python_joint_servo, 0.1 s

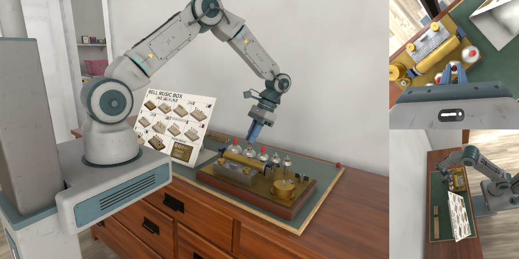R joints 15 48 -15 88 15 70 -1, 508 -196 148, -32 24 -92, 58 81 0, 14. Torso joints 612. Base. Camera -273 -589 462, 72 62 -31, 65 -76 0
arm.servo_j([0.270, 0.831, -0.264, 1.543, 0.268, 1.218, -0.016])
arm.gripper.move(0.014)
torso.move(0.612)
base.move(0.000, 0.000, 0.000)

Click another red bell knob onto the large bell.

arm.servo_j([0.272, 0.836, -0.264, 1.536, 0.269, 1.220, -0.016])
arm.gripper.move(0.000)
